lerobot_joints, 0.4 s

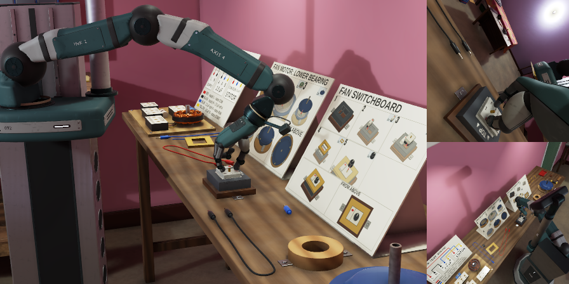R joints -80 68 54 99 149, 143 515 64, -32 -8 -94, 25 -97 0, 11, tips 14 28 124, 15 64 125, 6 43 74. Torso joints 629. Base. Camera 1606 447 509, -97 2 -25, 3 100 -3
{"j1.pos": -80.4, "j2.pos": 68.2, "j3.pos": 54.3, "j4.pos": 98.7, "j5.pos": 149.4, "grip.pos": 11, "thumb_x.pos": 14.0, "thumb_y.pos": 27.8, "thumb_z.pos": 123.8, "index_x.pos": 15.1, "index_y.pos": 64.2, "index_z.pos": 124.5, "middle_x.pos": 6.3, "middle_y.pos": 43.2, "middle_z.pos": 74.3, "t1.pos": 628.6, "forward.pos": 0.0, "left.pos": 0.0, "turn_left.pos": 0.0}

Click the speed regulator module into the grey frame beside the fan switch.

{"j1.pos": -80.5, "j2.pos": 67.1, "j3.pos": 55.6, "j4.pos": 98.3, "j5.pos": 149.5, "grip.pos": 4, "thumb_x.pos": 15.7, "thumb_y.pos": 31.8, "thumb_z.pos": 123.3, "index_x.pos": 16.3, "index_y.pos": 62.2, "index_z.pos": 124.2, "middle_x.pos": 6.3, "middle_y.pos": 43.2, "middle_z.pos": 71.8, "t1.pos": 627.7, "forward.pos": 0.0, "left.pos": 0.0, "turn_left.pos": 0.0}
